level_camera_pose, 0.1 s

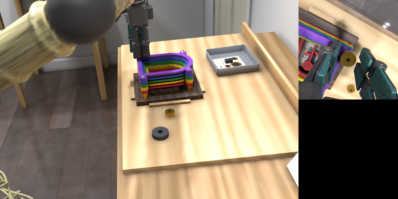R -71 517 1102, 0 100 0, -26 0 97, 36. Camera 640, -4 54 84, 100 8 0
R482629526500600500474500597036

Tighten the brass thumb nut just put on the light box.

R482629526500600500445501584013
